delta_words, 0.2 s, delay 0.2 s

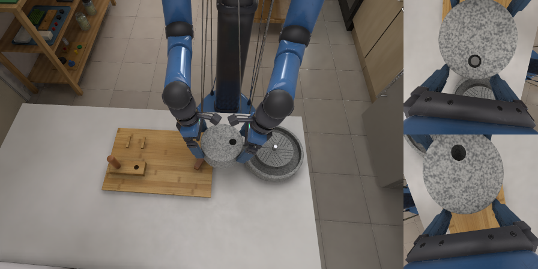R -24 739 358, 26 95 -16, -14 -12 -98, 94. L 111 737 340, -30 95 -8, 14 13 98, 94. Base. Camera 883, -3 89 46, 100 3 0

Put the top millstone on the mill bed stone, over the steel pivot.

R right 99 up 15 away 15 tipnear 2 cw 7 tipright 3 close 1 L right 67 up 8 away 4 cw 8 tipleft 3 B500500500
